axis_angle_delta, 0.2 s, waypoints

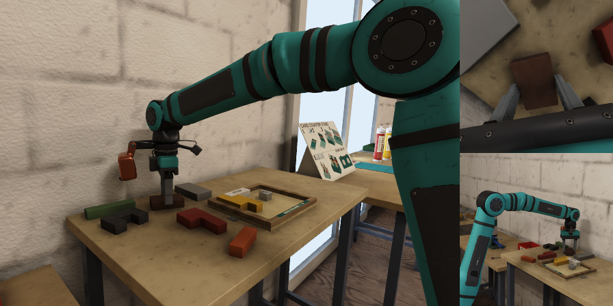R 779 -28 879, 0 0 -100, -89 46 0, 58. Camera 187 400 1132, 64 -75 -17, -76 -65 3

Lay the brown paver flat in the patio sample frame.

position: 0.0 0.0 0.5; gripper: 4.8
